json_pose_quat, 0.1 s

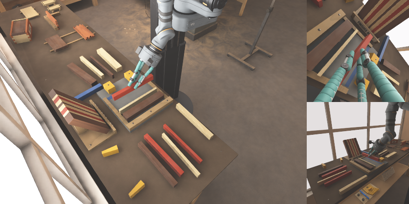R 243 -436 111, 6 -66 -75, 7 -75 66, 25. Base. Camera 916 -710 863, -54 32 -78, 51 86 0
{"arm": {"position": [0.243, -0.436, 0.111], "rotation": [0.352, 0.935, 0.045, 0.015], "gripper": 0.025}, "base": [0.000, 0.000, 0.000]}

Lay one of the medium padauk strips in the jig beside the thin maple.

{"arm": {"position": [0.257, -0.440, 0.092], "rotation": [0.354, 0.932, 0.072, 0.029], "gripper": 0.021}}
